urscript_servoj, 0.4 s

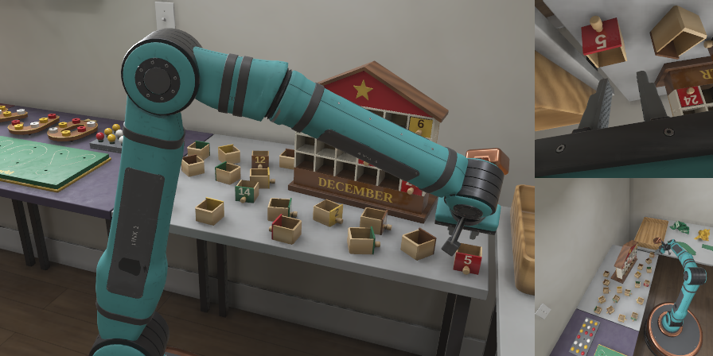R joints 62 7 108 47 60 -94, 508 -534 104, 65 12 -75, -17 99 0, 30. Base. Camera -515 -684 671, 77 47 -43, 52 -85 1
servoj([1.0769, 0.1216, 1.8849, 0.8169, 1.0404, -1.6466])
rq_move(185)
set_base([0.000, 0.000, 0.0000])

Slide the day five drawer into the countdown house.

servoj([1.1296, 0.1678, 1.8795, 0.8232, 1.0577, -1.7298])
set_base([0.000, 0.000, -0.0001])
